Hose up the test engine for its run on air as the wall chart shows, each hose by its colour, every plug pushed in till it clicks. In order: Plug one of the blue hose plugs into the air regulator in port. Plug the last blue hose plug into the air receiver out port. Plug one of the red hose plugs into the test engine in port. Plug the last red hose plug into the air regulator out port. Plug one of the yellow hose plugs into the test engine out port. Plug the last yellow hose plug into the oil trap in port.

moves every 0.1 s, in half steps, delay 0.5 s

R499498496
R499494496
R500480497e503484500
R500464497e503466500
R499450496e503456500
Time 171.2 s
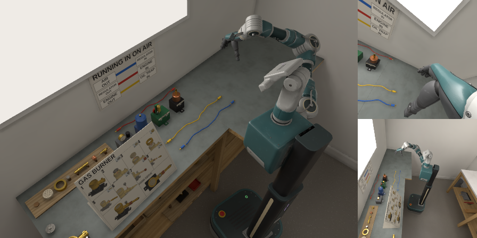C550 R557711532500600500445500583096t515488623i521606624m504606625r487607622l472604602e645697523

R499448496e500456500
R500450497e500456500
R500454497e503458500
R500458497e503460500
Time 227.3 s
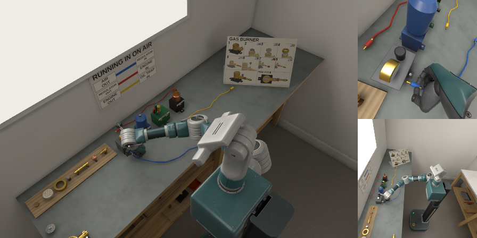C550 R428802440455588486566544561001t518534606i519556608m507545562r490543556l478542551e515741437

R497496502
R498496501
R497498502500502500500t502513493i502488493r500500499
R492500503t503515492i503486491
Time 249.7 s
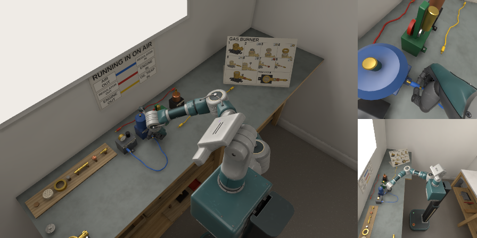C550 R453802466456588483561543566001t518534607i519556608m507545562r490543556l478542551e537722455

R497498502498508497500
R492498503
R494498502499502498500
R497498502
R498496501
R497496499
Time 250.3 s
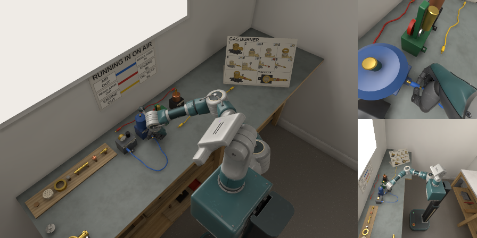C550 R453802466456588484563543564001t518534607i519556608m507545562r490543556l478542551e536722455

R496498500500502500500
R494500502
R492500503500504500500t502512494
R492498503t503515492i503487492
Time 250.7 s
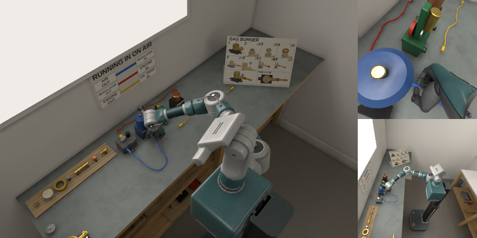C550 R452802467457589484565543563001t518534607i519556608m507545562r490543556l478542551e535722454

Rt503517490i503485490
Rt504519489i504483489
Rt504521487i504481487
Rt505523485i505479484
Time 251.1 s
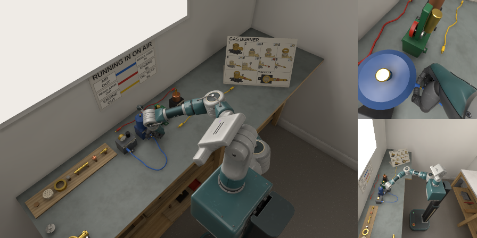C550 R451802468457589484565543562001t517534606i519556608m507545562r490543556l478542551e534722454

R496498500
R494498502
R493498504
R492496505
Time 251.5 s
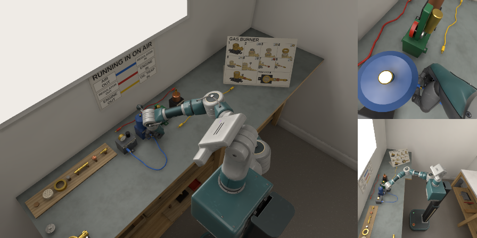C550 R451802468456589484566543561001t517535606i519556608m507545562r490543556l478542551e533722454

R488496508501502502500
R485496510
R483496511
R481494512502502499500
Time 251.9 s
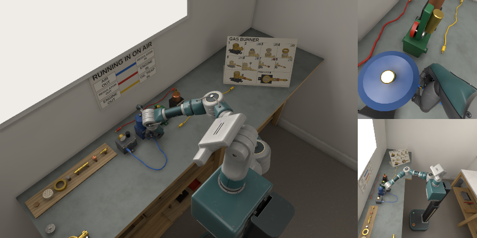C550 R450802468456589484566543561000t518535606i519556608m507545562r490543556l478542551e533722453

R482494509t504522486
R484494508501504502500
R484494508
R485494507501504502500
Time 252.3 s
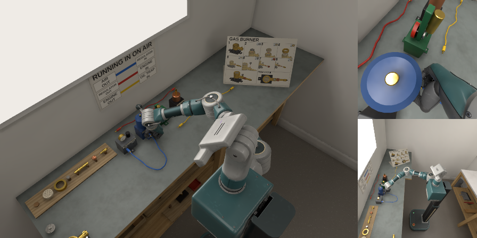C550 R449802469456589485567543561000t516536605i519556608m507545562r490543556l478542551e531723453

R485494507501504502500
R485494507501504502500
hold
hold
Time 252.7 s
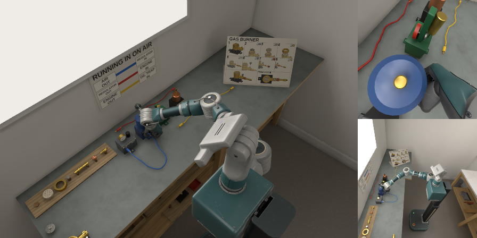C550 R448802470456589486569543559000t515536605i518557608m507545562r490543556l478542551e530723452

R492496503500494500500
R499498498500488500500
R503498498501486502500
R505500497501490502500
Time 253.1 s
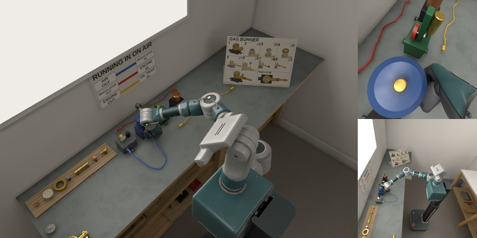C550 R448802470456589488570543557000t514536605i518557608m507545562r490543556l478542551e529723452

R504498495500494500500
R504498495
Rt504520487i505480486
R502500496500498500500t503516490i504483489m500500499l500501499
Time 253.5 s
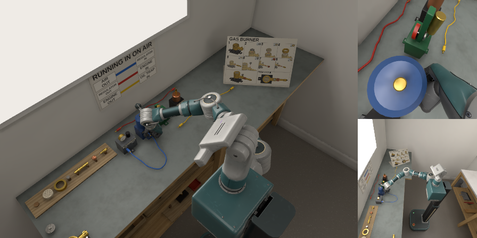C550 R449802470456589486567543560000t515536605i519556608m507545562r490543556l478542551e531723453

Rt502512494i503487493r499501499
Rt501510495i502489494
Rt501509496i502491495
R502498496t501503498i501496498r501500500
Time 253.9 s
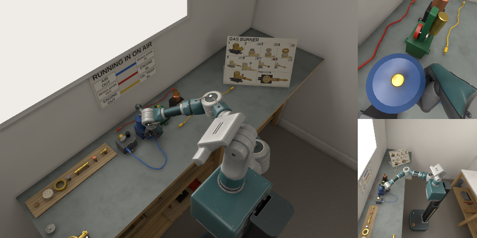C550 R449802470456589484565543563000t516536606i519556608m507545562r490543556l478542551e532722453

Rt500500499i500501500
Rt500499500
Rt500498499i500501499
Rt500498500i500502500
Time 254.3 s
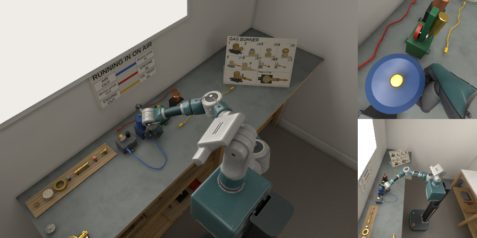C550 R449802470456589484564543563001t517534606i519557608m507545561r490543555l478543550e533722453

Rt500495500i499507499m500499502r499499502l500499501
Rt500492500i499508499m500499506r499499504l501498505
Rt500495500r500498507l501497506
Rt501500500i500502500m500500506r500499504l500499503
Rm499500506l501498503
Rm499500505r500500502l501499503
R501498497m500499504r500500503l501499503
